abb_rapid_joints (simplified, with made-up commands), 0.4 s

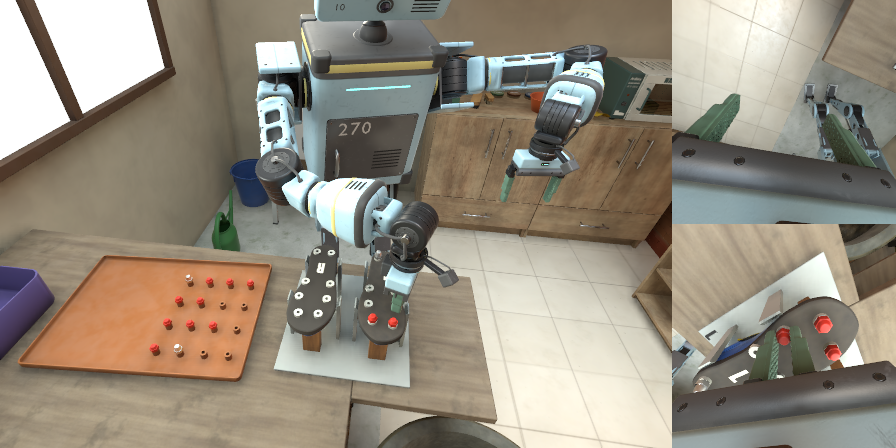R joints 87 9 -74 60 69 -95 -5, 569 -67 155, -1 -2 -100, 80 -60 0, 16. L joints 130 67 -118 122 97 -83 40, 377 330 248, 0 1 -100, -20 -98 0, 100. Torso joints 495. Base. Camera 1040 -307 768, -77 17 -62, 20 98 1
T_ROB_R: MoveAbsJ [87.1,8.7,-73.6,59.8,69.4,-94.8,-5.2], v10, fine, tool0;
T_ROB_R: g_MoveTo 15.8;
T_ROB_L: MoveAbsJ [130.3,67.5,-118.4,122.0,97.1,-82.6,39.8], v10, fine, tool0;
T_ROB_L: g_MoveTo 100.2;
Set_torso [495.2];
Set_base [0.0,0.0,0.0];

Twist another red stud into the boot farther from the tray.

T_ROB_R: MoveAbsJ [85.8,8.0,-69.8,59.9,66.1,-97.2,44.5], v40, fine, tool0;
T_ROB_R: g_MoveTo 0.0;
T_ROB_L: MoveAbsJ [130.8,67.7,-118.2,122.3,97.2,-82.9,39.9], v10, fine, tool0;
Set_torso [493.7];
Set_base [0.0,-0.2,0.0];
